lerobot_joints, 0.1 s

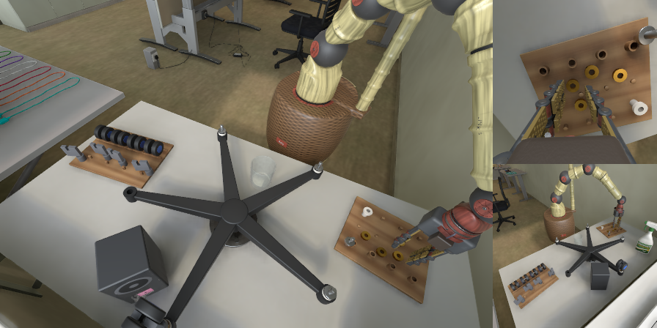R joints -60 32 28 75 -1 46 63, 362 569 61, 0 -1 -100, -6 -100 1, 37. Torso joints 184. Base. Camera 851 361 679, -48 -41 -78, -70 71 6
{"j1.pos": -59.9, "j2.pos": 31.7, "j3.pos": 27.8, "j4.pos": 75.1, "j5.pos": -0.5, "j6.pos": 45.8, "j7.pos": 63.5, "grip.pos": 28, "t1.pos": 183.7, "forward.pos": 0.0, "left.pos": 0.0, "turn_left.pos": 0.0}

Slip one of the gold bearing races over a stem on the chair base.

{"j1.pos": -60.0, "j2.pos": 32.4, "j3.pos": 28.0, "j4.pos": 74.7, "j5.pos": -0.3, "j6.pos": 44.8, "j7.pos": 63.4, "grip.pos": 28, "t1.pos": 183.8, "forward.pos": 0.0, "left.pos": 0.0, "turn_left.pos": 0.0}
